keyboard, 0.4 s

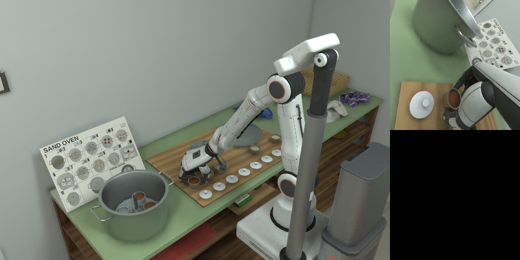R -28 1066 1320, 0 97 24, -100 1 -2, 45, tips 21 21 177, 21 112 178, 9 62 105, -14 57 93, -30 55 85. Base. Camera 1110, -1 51 86, 100 2 0

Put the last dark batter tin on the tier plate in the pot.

> x11 thumb 0 10 0 index 0 -9 0
